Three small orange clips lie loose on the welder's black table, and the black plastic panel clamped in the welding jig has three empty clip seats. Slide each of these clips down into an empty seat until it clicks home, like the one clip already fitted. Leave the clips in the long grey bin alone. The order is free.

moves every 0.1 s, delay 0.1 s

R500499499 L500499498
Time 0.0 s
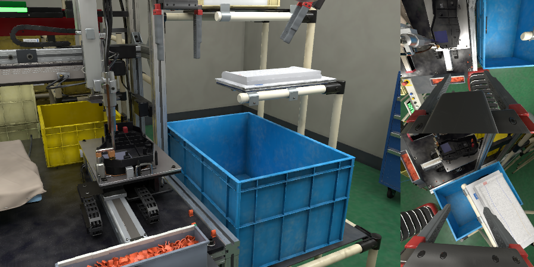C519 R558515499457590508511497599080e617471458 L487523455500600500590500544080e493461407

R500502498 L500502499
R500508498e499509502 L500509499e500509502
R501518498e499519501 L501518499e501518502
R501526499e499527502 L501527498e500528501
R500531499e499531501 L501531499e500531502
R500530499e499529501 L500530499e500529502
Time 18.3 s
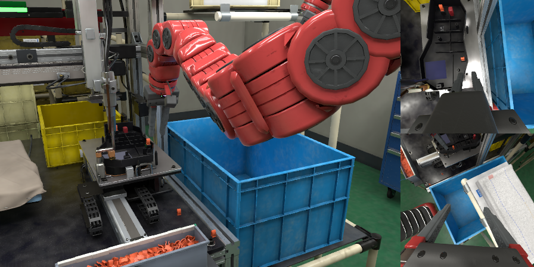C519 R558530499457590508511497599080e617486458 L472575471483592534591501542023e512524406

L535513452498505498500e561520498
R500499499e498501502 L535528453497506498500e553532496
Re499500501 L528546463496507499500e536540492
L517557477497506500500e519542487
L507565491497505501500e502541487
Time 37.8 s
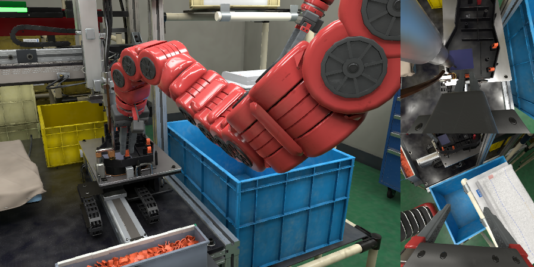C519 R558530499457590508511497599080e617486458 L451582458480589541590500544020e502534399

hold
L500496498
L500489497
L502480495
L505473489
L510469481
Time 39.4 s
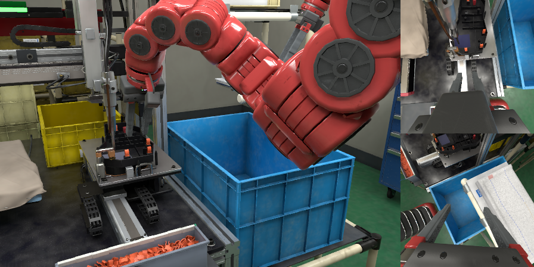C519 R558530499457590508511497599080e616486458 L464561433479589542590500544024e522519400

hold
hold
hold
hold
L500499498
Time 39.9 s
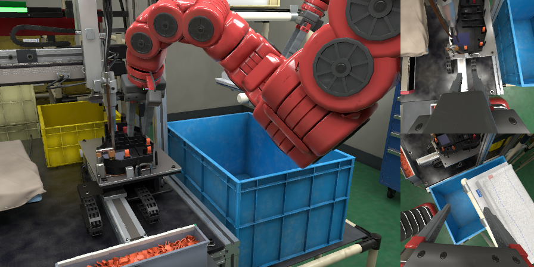C519 R558530499457590508511497599080e616486458 L464561433480589541590500544024e523519400

hold
hold
L500499498
hold
hold
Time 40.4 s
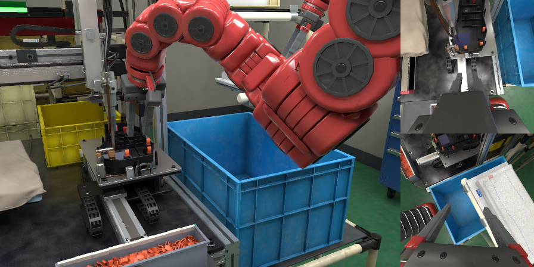C519 R558530499457590508511497599080e616486458 L464561432480589541590500544024e522519400

done
